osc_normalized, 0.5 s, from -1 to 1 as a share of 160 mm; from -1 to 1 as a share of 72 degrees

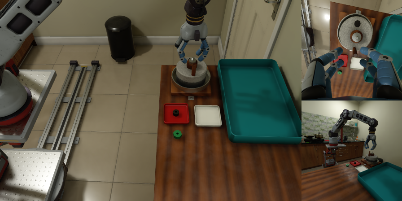R 931 216 1006, 0 0 -100, 98 19 0, 42, tips 19 -29 146, 18 29 147, -18 29 147, -18 -29 147. Camera 855 -561 1624, -8 66 -75, 100 7 -5

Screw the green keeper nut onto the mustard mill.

[-0.076, -0.368, -0.061, -0.004, 0.001, 0.282, 0.33, 0.000, 0.000, 0.000, 0.000, 0.000, 0.000, 0.000, 0.000, 0.000, 0.000, 0.000, 0.000]
